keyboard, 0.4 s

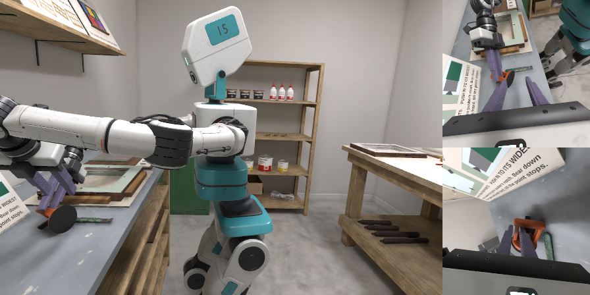R -480 348 692, 3 62 -78, 34 73 59, 19. L -400 259 628, -3 77 64, 100 0 4, 52. Base. Camera 412, 1 21 98, 100 -4 0

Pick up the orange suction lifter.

R> x19
